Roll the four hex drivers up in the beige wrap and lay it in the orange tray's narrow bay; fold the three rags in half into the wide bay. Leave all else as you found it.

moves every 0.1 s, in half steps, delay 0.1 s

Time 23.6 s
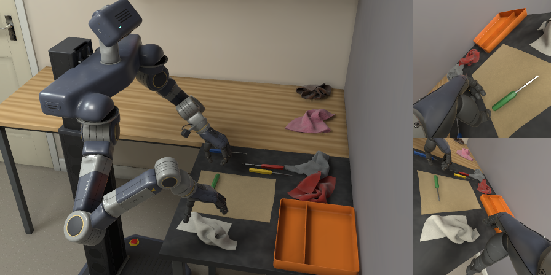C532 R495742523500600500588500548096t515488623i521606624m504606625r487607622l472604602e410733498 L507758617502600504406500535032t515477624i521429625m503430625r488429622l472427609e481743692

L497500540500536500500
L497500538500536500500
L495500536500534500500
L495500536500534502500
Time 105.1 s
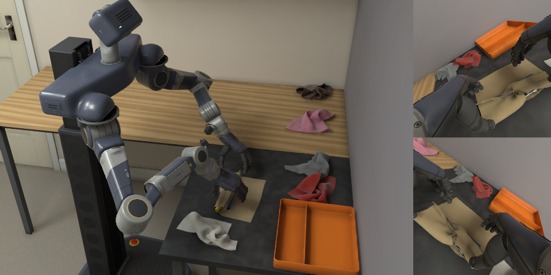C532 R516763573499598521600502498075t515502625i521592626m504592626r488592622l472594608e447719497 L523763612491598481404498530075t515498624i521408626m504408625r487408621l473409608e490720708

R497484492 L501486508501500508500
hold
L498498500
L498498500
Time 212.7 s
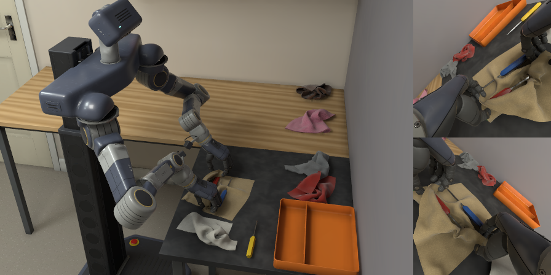C532 R498776573503600508600497498019t515530625i521563626m504564625r487563622l473566610e448711494 L508771616501600503405500532028t515475624i521432625m504431625r487431622l473429609e486733701

Rt500507500i500493500m500495500r500494500l500494500
Rt500507499i500493499m500495500r500494500l500494500
Rt500507499i500493499m500495500r500494500l500494500
Rt500507499i500493499m500495500r500494499l500494500
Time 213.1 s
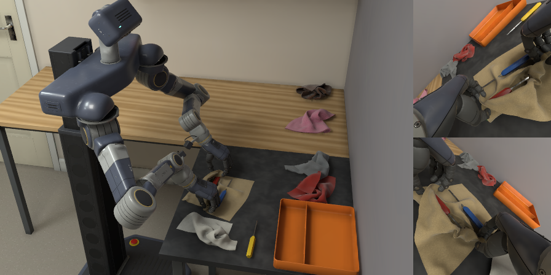C532 R498776573503600508600497498006t515536625i521555626m504557625r487555622l472558610e448711494 L508771616501600503405500532028t515475624i521432625m504431625r487431622l473429609e486733701

Rt500507499m500495500r501493499l500494499
Rt500503499i499493498m500495500l500494499
Ri499497499m500495500
Rm500495500
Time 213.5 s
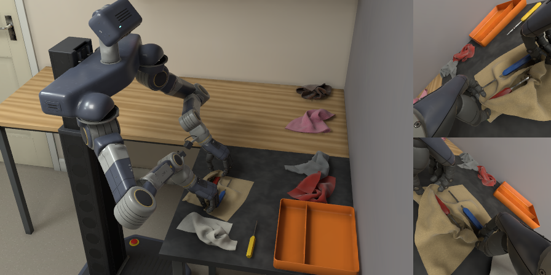C532 R498776573504600508600497498001t515536625i521552626m504552625r488548621l472551609e448711494 L508771616501600503405500532028t515475624i521432625m504431625r487431622l473429609e486733701

Rt500506499i500497499m500500499
Rt501521493i499489496m500497498
Rt504535484i498481492m501493496
Rt506544475i497475487m501489494
hold
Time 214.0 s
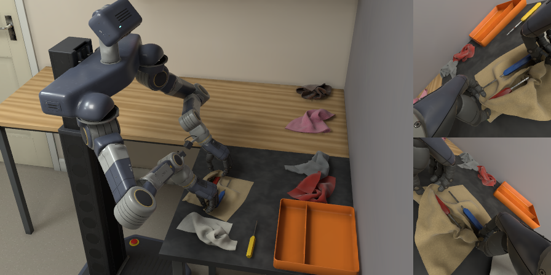C532 R498776573504600508600497498000t515537625i521553626m504551625r488547621l472549609e448711494 L508771616501600503405500532028t515475624i521432625m504431625r487431622l473429609e486733701

hold
Rt505540476m501489494
Ri496472486
hold
Rt505539477
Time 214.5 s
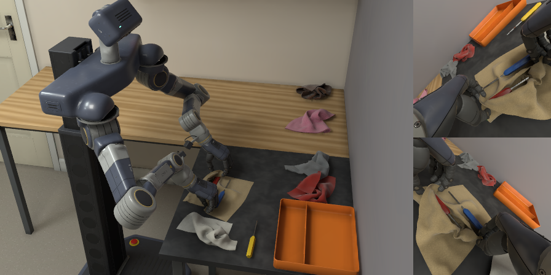C532 R498776573504600508600497498000t516542624i522555627m503548624r488547621l472549609e448711494 L508771616501600503405500532028t515475624i521432625m504431625r487431622l473429609e486733701

hold
Rm502491495
Ri496471486
hold
hold
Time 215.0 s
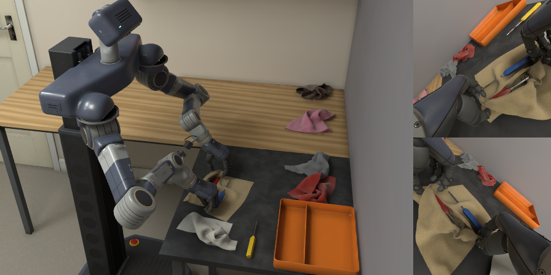C532 R498776573504600508600497498000t518542624i523556627m507549625r488547621l472549609e448711494 L508771616501600503405500532028t515475624i521432625m504431625r487431622l473429609e486733701

hold
hold
hold
hold
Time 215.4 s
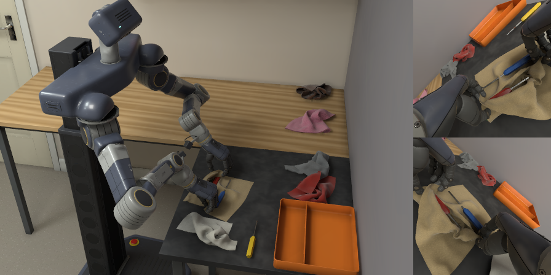C532 R498776573504600508600497498000t518542624i523556627m507549625r488547621l472549609e448711494 L508771616501600503405500532028t515475624i521432625m504431625r487431622l473429609e486733701

hold
hold
L491488509500506500500
L483474517498514500500
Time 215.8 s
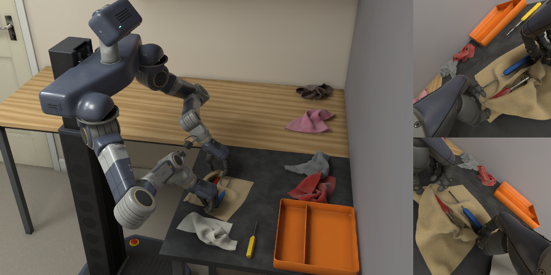C532 R498776573504600508600497498000t518542624i523556627m507549625r488547621l472549609e448711494 L508771616501600503405500532028t515475624i521432625m504431625r487431622l473429609e486733701

R498502502 L479472518496516502500t499500500
L479476518498514502500
L479482518498514502500
L477488516498514502500
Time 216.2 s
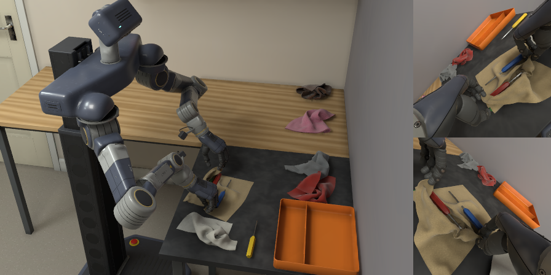C532 R498776573504600508600497498000t518542624i522556627m507549625r488547621l472549609e448711494 L504765620501600501410500543028t515475624i521432625m504431625r487431622l473429609e483727708

L475494516498512502500
L475498516498512502500
L473500516498512502500
L473502518498510502500
